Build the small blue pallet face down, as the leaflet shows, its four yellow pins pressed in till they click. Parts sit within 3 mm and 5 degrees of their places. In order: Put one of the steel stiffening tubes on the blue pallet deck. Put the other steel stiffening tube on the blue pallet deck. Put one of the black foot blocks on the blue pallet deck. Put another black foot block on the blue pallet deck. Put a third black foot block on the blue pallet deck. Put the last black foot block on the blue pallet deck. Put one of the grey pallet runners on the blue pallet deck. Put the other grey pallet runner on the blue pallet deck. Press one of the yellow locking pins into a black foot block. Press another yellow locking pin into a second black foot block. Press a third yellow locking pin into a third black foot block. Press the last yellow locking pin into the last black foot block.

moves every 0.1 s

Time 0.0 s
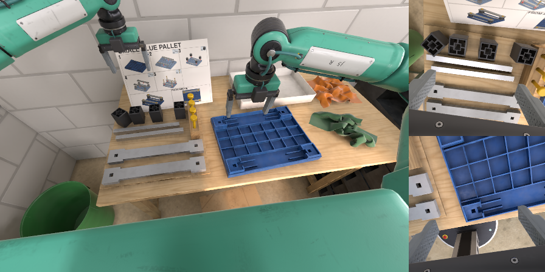C554 R535595342500600500599500513110e626551324 L436584385500600500599500513110e382541310 E493554

R501500499 L501499499
B499496495
B498486484
B496472469
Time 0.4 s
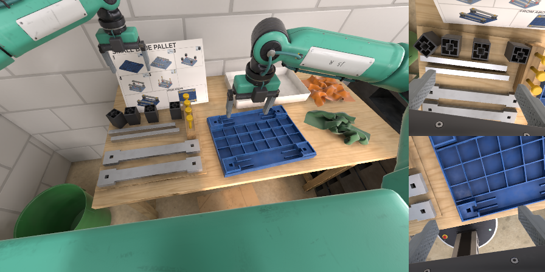C554 R536595342501600500599499513110e626551326 L436584385501600500599499513110e382541309 E493554

B493460455
B491450443
B489444436
B488441433
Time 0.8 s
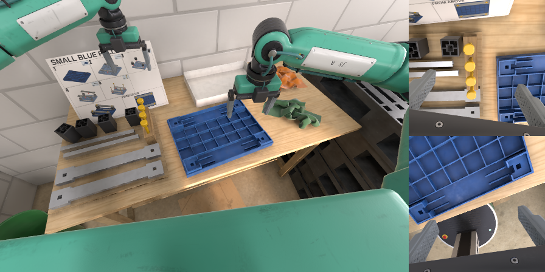C554 R536596341500600500599500513110e621551326 L436584384500600500599500513110e376541307 E493554

B489442434
B490447440
B492455448
B494466460
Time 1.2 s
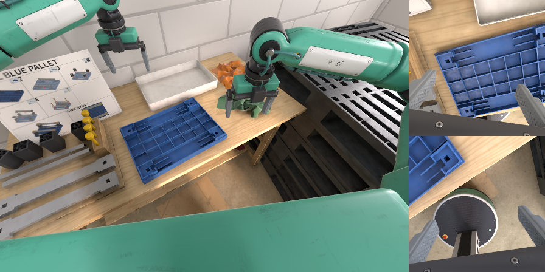C554 R534595342499600500599501513110e619552327 L434583385500600500599500513110e375541309 E493554

B497480476
hold
hold
hold
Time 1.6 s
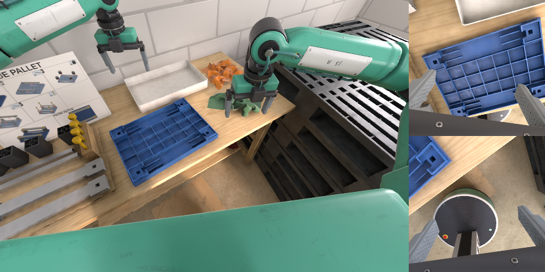C554 R534595342500600500599500513110e625551326 L435584385500600500599500513110e381541311 E493554

hold
hold
hold
hold
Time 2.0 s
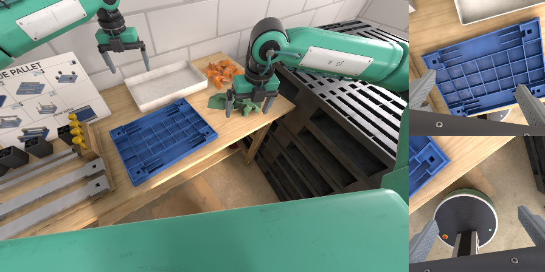C554 R534595342500600500599500513110e624552325 L435584385500600500599500513110e380541311 E493554

hold
E511498
E537493
E571487
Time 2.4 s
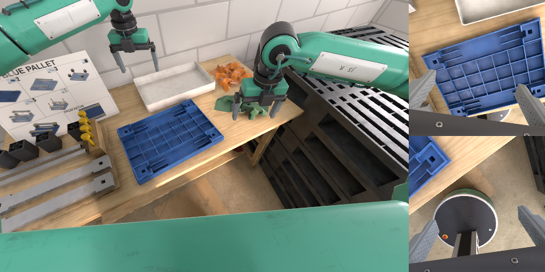C553 R543596339500600500600500505110e632552314 L448584390500600500600500504110e387542321 E498553

E601481
E620478
E624477
E610480
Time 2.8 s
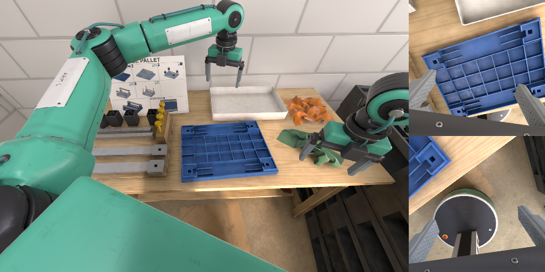C547 R589597304500600500590500456110e655553241 L529585395500600500590500456110e443543363 E526548

E582485
hold
hold
hold
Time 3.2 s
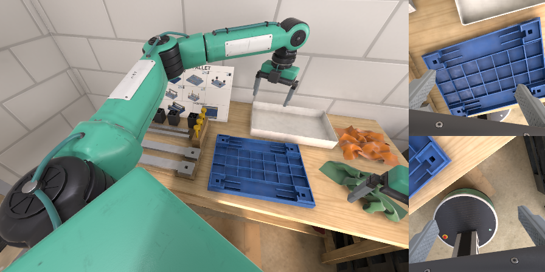C545 R602598283500600500578500438110e653554207 L564586385500600500578500438110e473544372 E539546

hold
hold
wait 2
R512501498 L487506503500504500460
R524501495 L472511505500509500460
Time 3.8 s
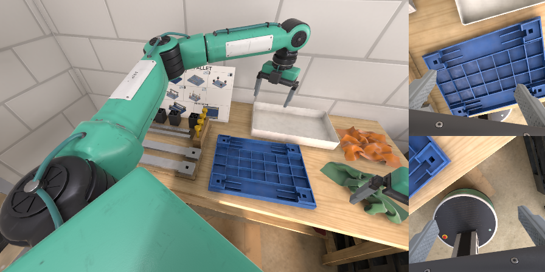C545 R604598282500600500578500438110e653554205 L562587385500600500576500435097e471545373 E539546

R535500492 L460515507500513500460
R542500490 L453516508500515500460
R546501489 L450518509499515500472e449508501
R546501490 L450519509499516501500
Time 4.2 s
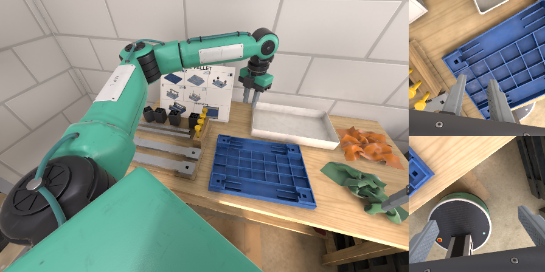C545 R622598278500600500578500438110e653556192 L543593388501600500561500421029e451549374 E539546

R546501490e498498476 L450518509500516501500
R546501490 L450518509500515500500
R545500490 L450518509499515500500
R542501491 L451519509499516501500
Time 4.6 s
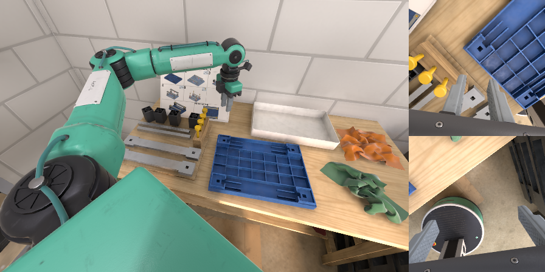C545 R641598273500600500578500438110e653556183 L521601391501600500541500409029e430553372 E539546

R533501493 L452518509500516501500
R522501495 L452519509500516500500
R512501498 L453518508500517500500
L457518508500517501500
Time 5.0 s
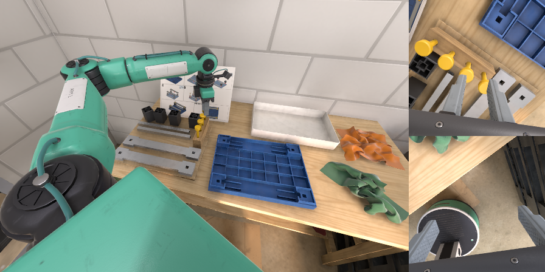C545 R652598271500600500578500438110e652556180 L500609395501600500516500401029e412557365 E539546

L462517507500516501500
L463519507499515500500
L460522507500512500500
L457525508500510501500
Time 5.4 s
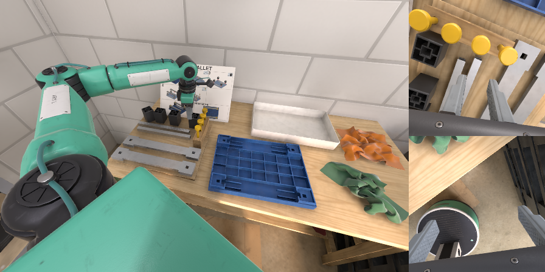C545 R652598271500600500578500438110e652556180 L482617397500600500494500400029e399559357 E539546

L456528508500510500500
L459529507500510500500
R501501501 L468524506500508500500
L479517504500506500500
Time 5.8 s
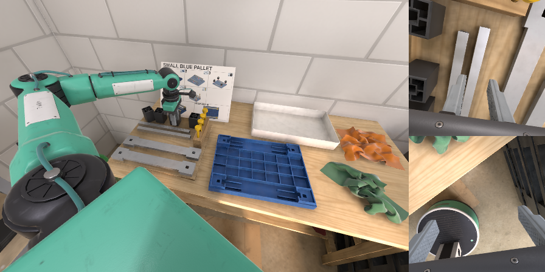C545 R652598271500600500578500438110e653556180 L465628400501600500480500402029e389560349 E539546

L489509502
L497503501500501501500
hold
hold
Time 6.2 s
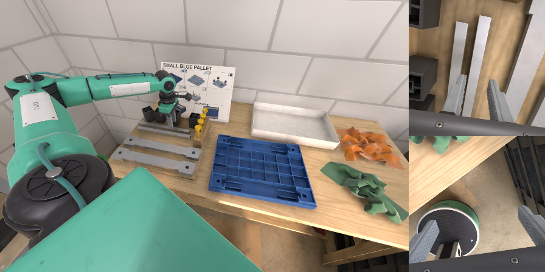C545 R652598271500600500578500438110e652556180 L462631401500600500477500403029e388560348 E539546

hold
hold
L502501501
R502502500 L503501501
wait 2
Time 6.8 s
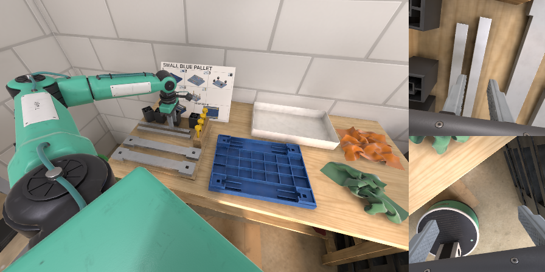C545 R652598271500600500578500438110e652556180 L462631401500600500477500403029e388560348 E539546

R501501501
hold
L494505502500500500497
L483511505
L473519508
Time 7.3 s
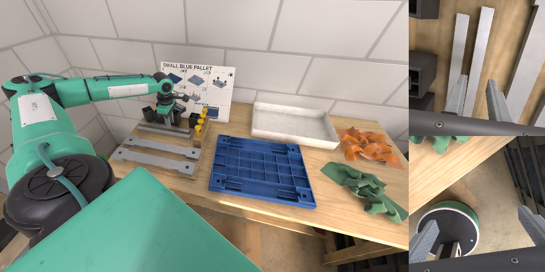C545 R652598271500600500578500438110e652556180 L457634402500600500477500403026e387560347 E539546

L467525509
L471529508500501500500
L483530505
L492529503
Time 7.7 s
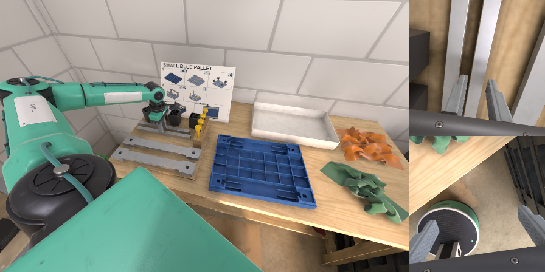C545 R652598271500600500578500438110e653556180 L447646405500600499476499403026e384561344 E539546

L498526501
L501518500
L501508500
L501502500
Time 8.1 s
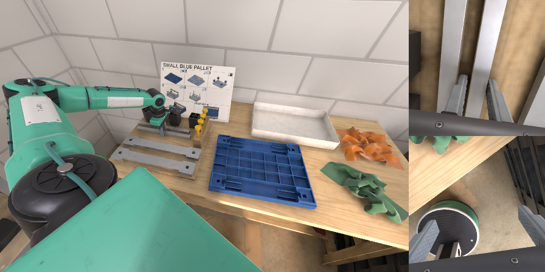C545 R652598271500600500578500438110e652556180 L446652405500600500476500403026e385562346 E539546

hold
L501501500500500500474
hold
hold
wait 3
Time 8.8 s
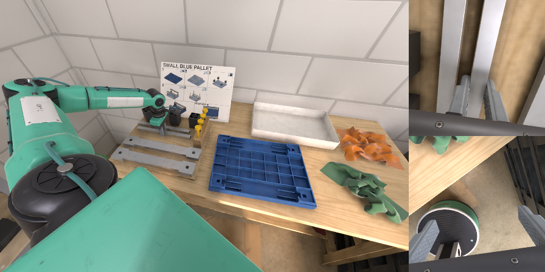C545 R652598271500600500578500438110e652556180 L447652405500600500476500403020e385562346 E539546

L501486500
L502471500
L505458499
L508451496
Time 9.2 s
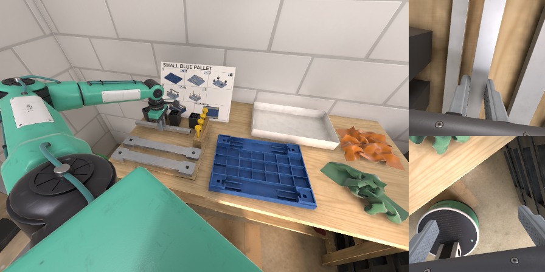C545 R652598271500600500578500438110e653556180 L448639404500600500476500403020e383560343 E539546

L511449493
L515450491
L520453488500499500500
L526458483
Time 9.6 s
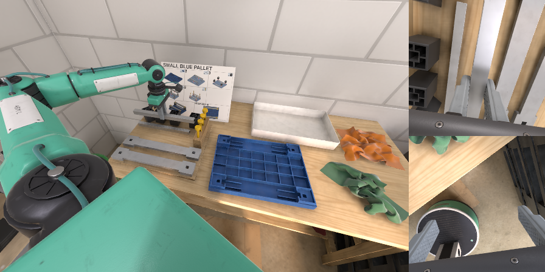C545 R652598271500600500578500438110e653556180 L454618399500600500477500403020e382558342 E539546

L532467478
L537474475
L541484472
L543493471
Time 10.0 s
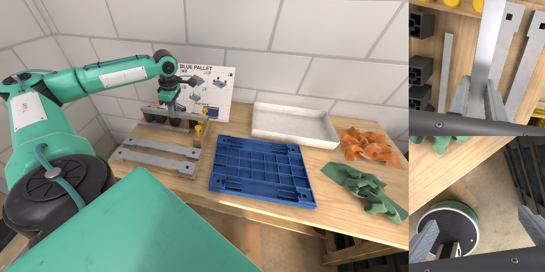C545 R652598271500600500578500438110e652556180 L470608388500600500477500403020e386559347 E539546

L543499470499499500500
L543502470
L543505470
L543508470
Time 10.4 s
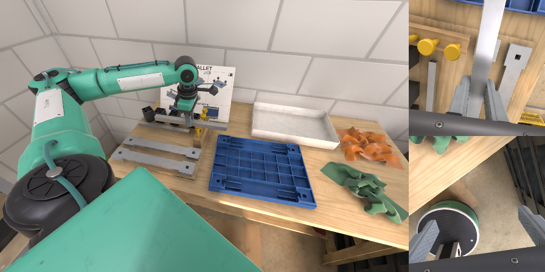C545 R652598271500600500578500438110e652556180 L489609374500600500479500402020e397561355 E539546

L543510470
L542512470
L541514471500499500500
L540516471
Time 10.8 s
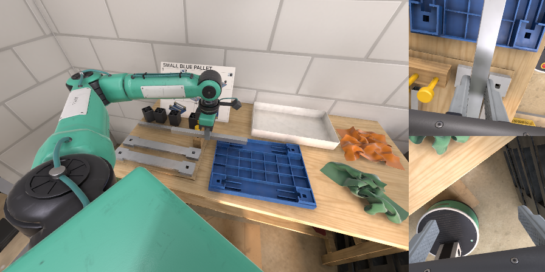C545 R652598271500600500578500438110e652556180 L507615361499600500480500402020e413565365 E539546

L540516472
L541517471499500499500e545475517
L541517471
R501501500 L540516472500499500500
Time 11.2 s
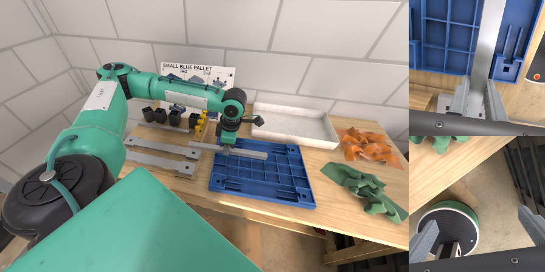C545 R652598271500600500578500438110e652556180 L524622348500600500480500402020e432562372 E539546

L540518471
L541517473
L540518473e551510502
L539519472500499499500e549511499
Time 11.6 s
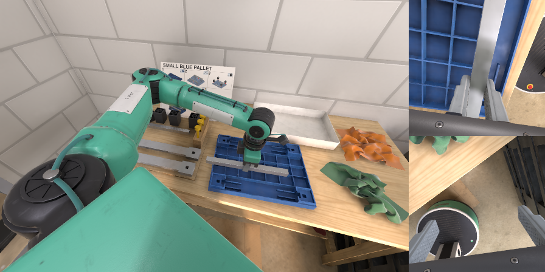C545 R652598271500600500578500438110e652556180 L542630336499600500481499402020e455567375 E539546

L538520473e547513496
L535522475e545514493
L526521482e533513493
L516518490e519510495
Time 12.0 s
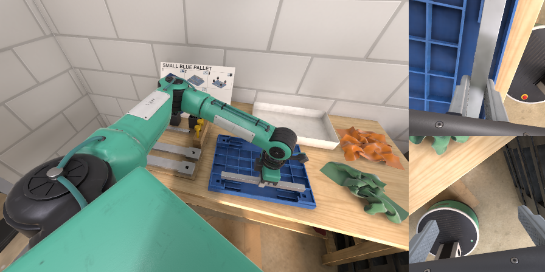C545 R652598271500600500578500438110e652556180 L555639326500600500481500402020e474573372 E539546

L507511496
hold
hold
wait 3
L499500502
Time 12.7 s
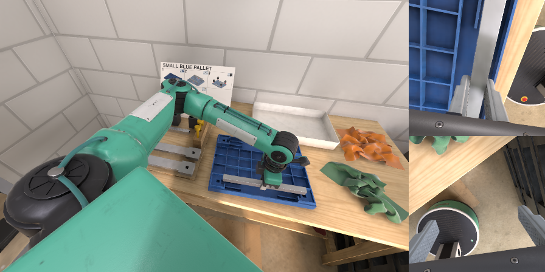C545 R652598271500600500578500438110e652556180 L556641325500600500481500402020e476574372 E539546

hold
hold
hold
L499507502
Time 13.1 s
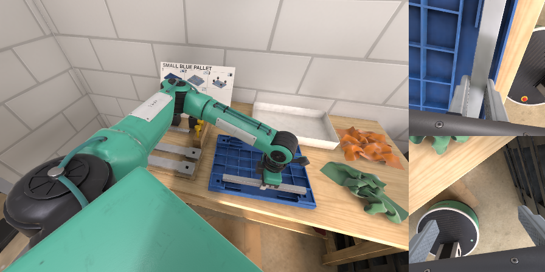C545 R652598271500600500578500438110e652556180 L556641325500600500481500402020e476574372 E539546

L499512502
L499512502
L500508502
L500508502
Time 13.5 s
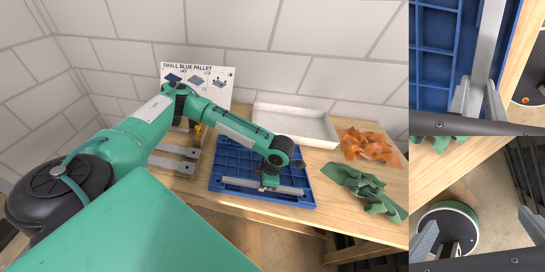C545 R652598271500600500578500438110e652556180 L556646326500600500481500402020e476577371 E539546

L500510501
L499512501
L500513501
L500514501
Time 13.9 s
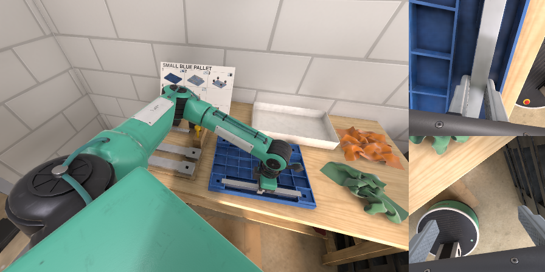C545 R652598271500600500578500438110e652556180 L556651326500600500481500402020e476579371 E539546

L500512501
L500507501
L500503501
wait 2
L500503501499500500512
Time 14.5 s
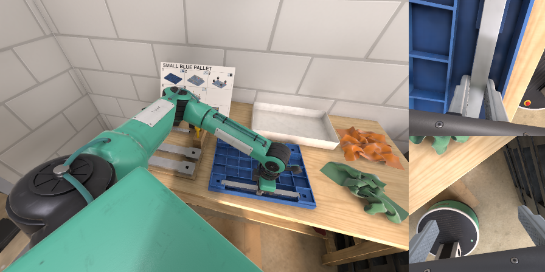C545 R652598271500600500578500438110e652556180 L556653326500600500481500402020e476581370 E539546

hold
hold
hold
L500493502
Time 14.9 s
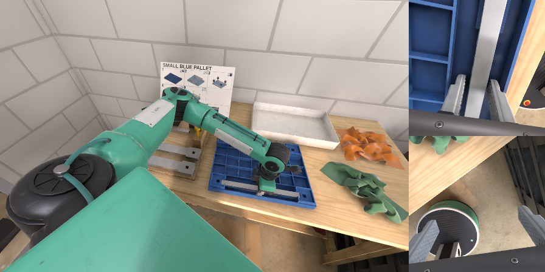C545 R652598271500600500578500438110e652556180 L556654326500600499481499402032e476581370 E539546

L499479503
L492468509
L481464518500501500503e475475509
L472468527e463475509
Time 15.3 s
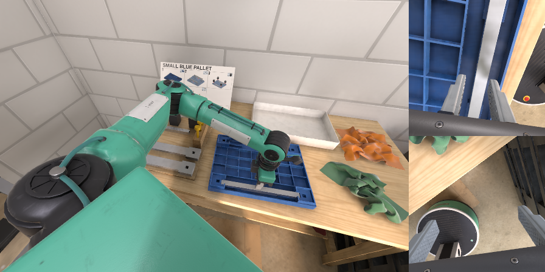C545 R652598271500600500578500438110e652556180 L551641329500600499481500402034e470574373 E539546

L465475532e453480507
L462481535
L462483536500501501500
L463483536
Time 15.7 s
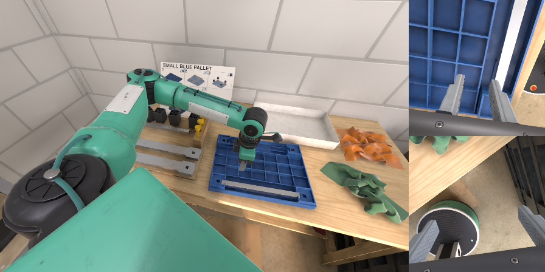C545 R652598271500600500578500438110e652556180 L536631344501600500480500402035e448567374 E539546

L463483535
L462483535
L462483536500501500500e454487489
L462483536e455488487
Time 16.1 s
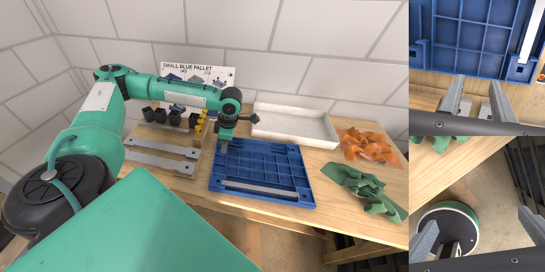C545 R652599271500600500578500438110e652557180 L519624359501600500479500402035e427563371 E539546

L462485535e459490486
L462487536500501501500
L462488537
L461491537
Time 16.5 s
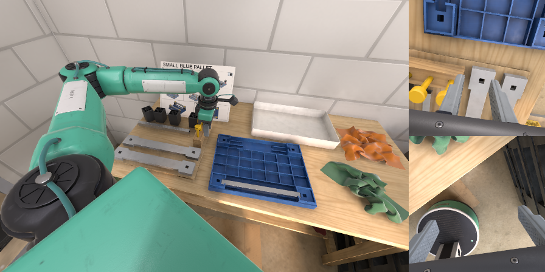C545 R652597271500600500578500438110e652556180 L502616374500600499478499403035e410558364 E539546

L460496537
L461502537500501500500
L461509537
L462515536e481499487
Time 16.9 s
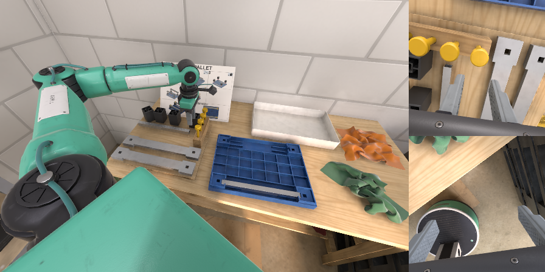C545 R652598271500600500578500438110e652556180 L485616390501600499477499403035e398559357 E539546

L463520535
L464522534501501501500
L465524533
L470522528
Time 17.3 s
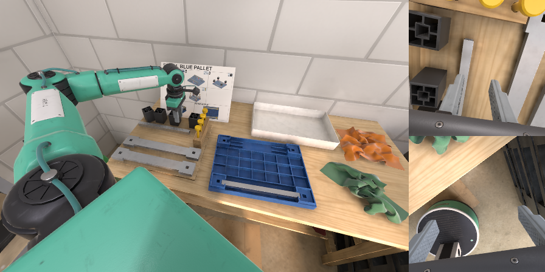C545 R652598271500600500578500438110e652556180 L468626405500600499476499403035e393560353 E539546

L477518521
L487511513
L496505506
hold
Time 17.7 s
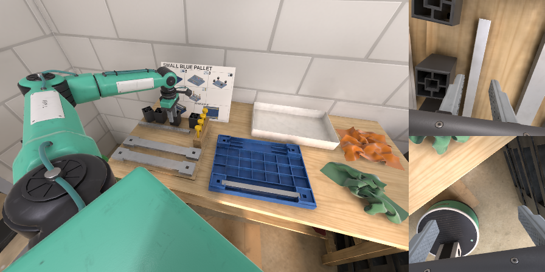C545 R652598271500600500578500438110e652556180 L461631411500600499476499403035e392561352 E539546

L501500500
hold
L496503502
L486507505
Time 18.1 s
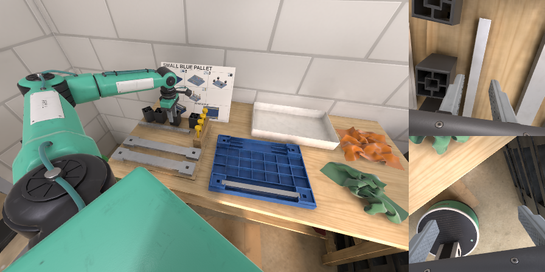C545 R652598271500600500578500438110e652556180 L460632411500600500476500403035e392561352 E539546

L476511507
L468515508
L469520508
L478523507
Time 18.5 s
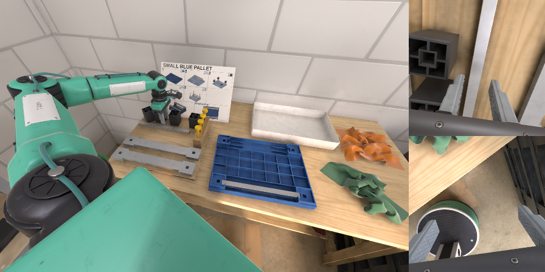C545 R652598271500600500578500438110e653556180 L448638414500600500476500403035e388561348 E539546

L489525504
L496527502501501500500
L499525501
L501521500500500500500
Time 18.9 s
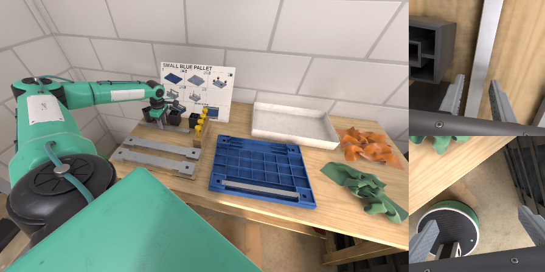C545 R652598271500600500578500438110e652556180 L445649415500600500475500403035e389563349 E539546

L501514500
L501507500
hold
hold
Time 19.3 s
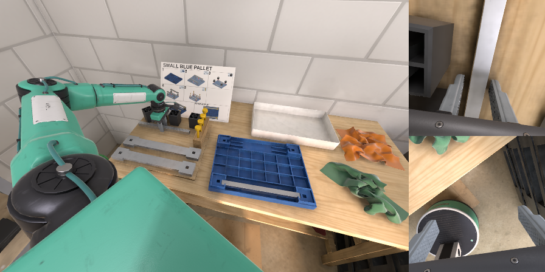C545 R652598271500600500578500438110e652556180 L445653415500600500475500403035e390563349 E539546

L501500501500500500465
hold
hold
hold
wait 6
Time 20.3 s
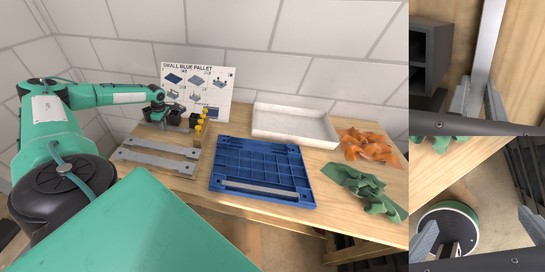C545 R652598271500600500578500438110e652556180 L445652415500600500475500403020e390563349 E539546

L502500499
hold
hold
hold
L502485501
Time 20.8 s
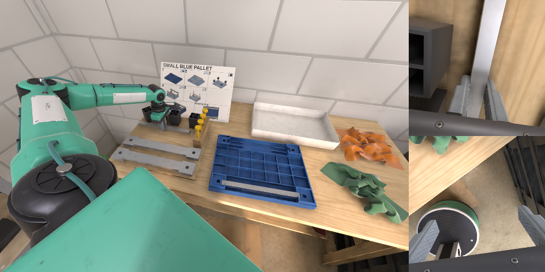C545 R652598271500600500578500438110e652556180 L445652415500600500475500403020e390563349 E539546

L503469500
L507455499
L511449497
L517447496
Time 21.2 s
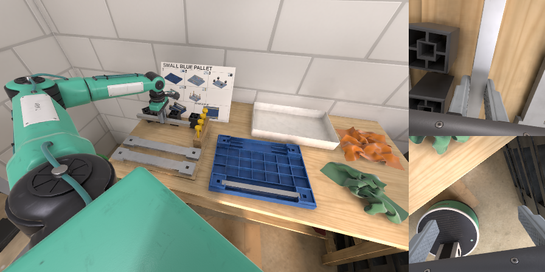C545 R652598271500600500578500438110e653556180 L448635414500600500475500403020e387561347 E539546

L523450495
L530455493
L537460491
L543469489500499500500
